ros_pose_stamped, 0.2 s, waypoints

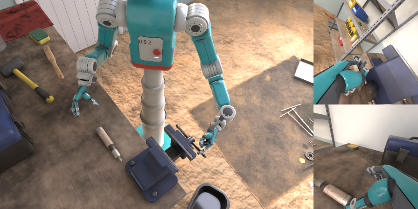R 301 -202 119, 50 50 -71, 71 -71 0, 63, tips 10 -8 81, 14 69 82, 3 70 83, -8 70 80, -19 69 68. L 346 206 63, 33 -94 1, -84 -29 45, 0, tips 21 -51 63, 20 -73 80, 4 -26 42, -6 -25 39, -14 -25 36. Camera 711 100 805, -56 -6 -82, -13 99 1
right_pose: {position: {x: 0.3013, y: -0.2022, z: 0.1185}, orientation: {x: -0.855, y: -0.354, z: -0.351, w: 0.145}}
right_gripper: {position: 0.0634}
right_thumb: {thumb_x: 0.0099, thumb_y: -0.0077, thumb_z: 0.0813}
right_index: {index_x: 0.0139, index_y: 0.0695, index_z: 0.0821}
right_middle: {middle_x: 0.0026, middle_y: 0.0699, middle_z: 0.0827}
right_ring: {ring_x: -0.0083, ring_y: 0.0701, ring_z: 0.0803}
right_little: {little_x: -0.0186, little_y: 0.0687, little_z: 0.0676}
left_pose: {position: {x: 0.3457, y: 0.2060, z: 0.0629}, orientation: {x: 0.653, y: -0.265, z: 0.468, w: 0.533}}
left_gripper: {position: 0.0000}
left_thumb: {thumb_x: 0.0213, thumb_y: -0.0514, thumb_z: 0.0625}
left_index: {index_x: 0.0203, index_y: -0.0726, index_z: 0.0801}
left_middle: {middle_x: 0.0038, middle_y: -0.0263, middle_z: 0.0424}
left_ring: {ring_x: -0.0063, ring_y: -0.0249, ring_z: 0.0389}
left_little: {little_x: -0.0145, little_y: -0.0247, little_z: 0.0358}

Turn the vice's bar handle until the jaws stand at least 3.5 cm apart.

right_pose: {position: {x: 0.3015, y: -0.2022, z: 0.1185}, orientation: {x: -0.854, y: -0.354, z: -0.352, w: 0.145}}
right_gripper: {position: 0.0572}
right_thumb: {thumb_x: 0.0099, thumb_y: 0.0013, thumb_z: 0.0823}
right_index: {index_x: 0.0139, index_y: 0.0605, index_z: 0.0831}
right_middle: {middle_x: 0.0026, middle_y: 0.0599, middle_z: 0.0827}
right_ring: {ring_x: -0.0083, ring_y: 0.0611, ring_z: 0.0803}
right_little: {little_x: -0.0186, little_y: 0.0617, little_z: 0.0716}
left_pose: {position: {x: 0.3438, y: 0.2049, z: 0.0542}, orientation: {x: 0.653, y: -0.263, z: 0.467, w: 0.535}}
left_thumb: {thumb_x: 0.0217, thumb_y: -0.0518, thumb_z: 0.0624}
left_index: {index_x: 0.0174, index_y: -0.0728, index_z: 0.0801}
left_middle: {middle_x: 0.0037, middle_y: -0.0263, middle_z: 0.0424}
left_little: {little_x: -0.0144, little_y: -0.0248, little_z: 0.0357}
